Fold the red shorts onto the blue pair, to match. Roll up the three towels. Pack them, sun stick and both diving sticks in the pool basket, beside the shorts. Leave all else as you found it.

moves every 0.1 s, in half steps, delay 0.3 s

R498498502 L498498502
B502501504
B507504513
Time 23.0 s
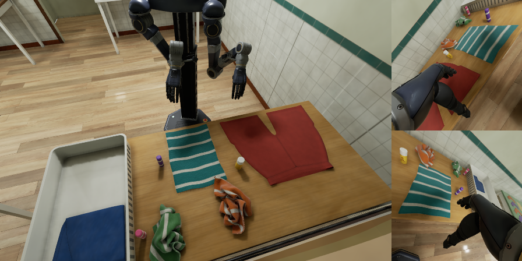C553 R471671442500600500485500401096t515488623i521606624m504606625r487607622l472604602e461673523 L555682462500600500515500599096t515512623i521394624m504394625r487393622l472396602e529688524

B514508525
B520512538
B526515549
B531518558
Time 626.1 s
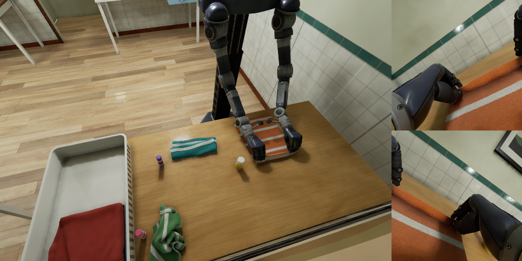C553 R590726370529573438520432429001t515536624i522551626m503552627r487547622l472549609e546682490 L635726383507573432480568570000t515462624i522447626m501449627r488453622l472452609e644679508

R498500509513500503500 L498500509515500503500
R497496503517500504500 L499498506520500506500e492502502
R497496503520500506500t504533485 L499496504520500506500
R499500504522500507500 L498496502522500506500
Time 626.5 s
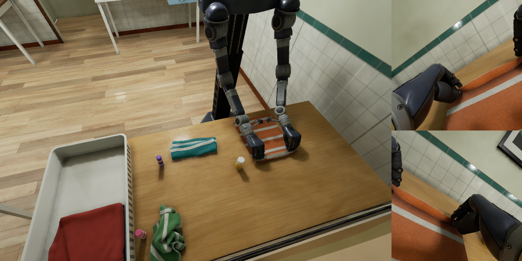C553 R590727373528577443521437425001t515536625i522551626m503552626r487547622l472549609e542683491 L635727385506577437479563575000t515463624i522447626m501449627r488453622l472452609e642681510

R499500504524500505500 L498498502522500506500
R501498504526500507500 L498500502524502507500
R501500504528500508500 L499500504528502508500
R501498504524500507500 L499500504526500507500
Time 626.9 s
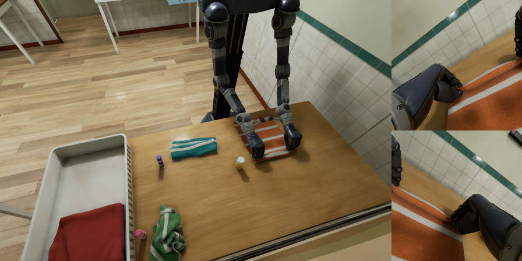C553 R589727374524587456523451416001t515536625i522551626m503552626r487547622l472549609e534683486 L634727386502586450476549584000t515463624i522447626m501449627r488453622l472452609e645680508

L497502505515500503500
hold
hold
hold
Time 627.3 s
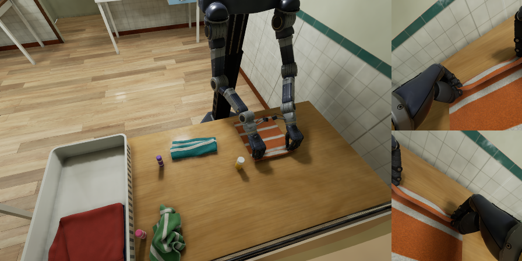C553 R589728375520594473525469408001t515535625i522551626m503551626r487547622l472549609e534682481 L634728387497594466474532591000t515463624i522447626m501449627r488453622l472452609e651675503

hold
hold
hold
L498500502
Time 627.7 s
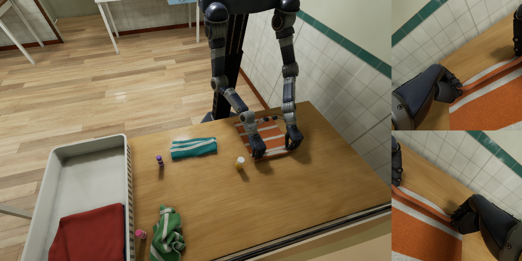C553 R589728375520594473525469408001t515535625i522551626m503551626r487547622l472549609e534682481 L634728387497594467475531592000t515463624i522447626m501449627r488453622l472452609e651675503

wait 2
R499500504 L497498505
R498500509502500500500 L496498509
R498500511 L498500511500500502500
R496500511 L498498511
R498498509 L498498511
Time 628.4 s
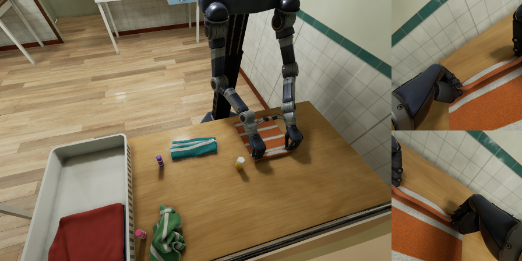C553 R589728375520594474525469408001t515535625i522551626m503551626r487547622l472549609e533682481 L633728388497594467475531592000t515463624i522447626m501449627r488453622l472452609e651675504

R498498509 L498500509
hold
hold
hold
